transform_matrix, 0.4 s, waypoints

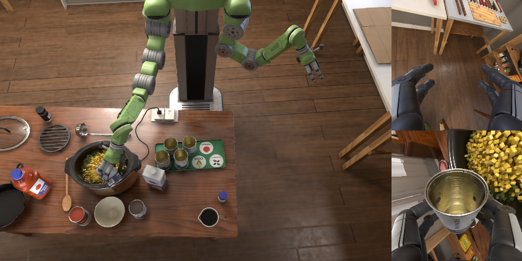R 806 -418 250, 57 -33 -75, -66 36 -66, 62, tips 19 -38 146, 18 39 147, -18 41 146, -18 -40 146. L 281 626 303, 38 60 -70, 92 -17 35, 91, tips 18 54 146, 18 -53 147, -18 -54 147, -18 54 146. Base. Camera 1233 -35 1551, -45 1 -90, 2 100 1
right matrix: -0.490 -0.658 0.573 0.806 -0.872 0.362 -0.330 -0.418 0.010 -0.661 -0.750 0.250; gripper: 0.062; thumb: 0.019 -0.038 0.146; index: 0.018 0.039 0.147; middle: -0.018 0.041 0.146; ring: -0.018 -0.040 0.146
left matrix: -0.092 0.922 0.375 0.281 0.778 -0.168 0.605 0.626 0.621 0.348 -0.702 0.303; gripper: 0.091; thumb: 0.018 0.054 0.146; index: 0.018 -0.053 0.147; middle: -0.018 -0.054 0.147; ring: -0.018 0.054 0.146
base: 0.000 0.000 0.000

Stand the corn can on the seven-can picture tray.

right matrix: -0.168 -0.842 0.512 0.769 -0.940 -0.019 -0.339 -0.375 0.296 -0.539 -0.789 0.291; gripper: 0.047; thumb: 0.019 -0.021 0.143; index: 0.018 0.012 0.141; middle: -0.018 0.014 0.141; ring: -0.018 -0.014 0.141
left matrix: -0.092 0.923 0.375 0.281 0.779 -0.168 0.604 0.625 0.621 0.347 -0.703 0.303; gripper: 0.090; middle: -0.018 -0.054 0.146
